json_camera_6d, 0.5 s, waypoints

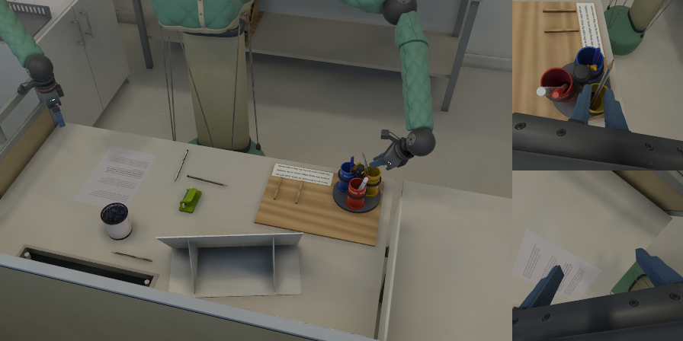R -732 -207 2018, 3 69 72, -48 -63 61, 110. L 406 -29 1868, -49 28 82, 57 -60 55, 19. Base. Camera 1519, -3 -69 -72
{"right": {"position": [-0.732, -0.207, 2.018], "rotation": [-0.876, 0.366, -0.314, -0.481, -0.625, 0.615], "gripper": 0.110}, "left": {"position": [0.406, -0.029, 1.868], "rotation": [-0.653, -0.745, -0.137, 0.574, -0.605, 0.552], "gripper": 0.019}, "base": [0.000, 0.000, 0.000]}

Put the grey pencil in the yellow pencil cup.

{"right": {"position": [-0.732, -0.207, 2.018], "rotation": [-0.876, 0.366, -0.314, -0.481, -0.625, 0.615], "gripper": 0.110}, "left": {"position": [0.321, -0.036, 1.859], "rotation": [-0.674, -0.721, -0.159, 0.533, -0.624, 0.572], "gripper": 0.031}, "base": [0.000, 0.000, 0.000]}
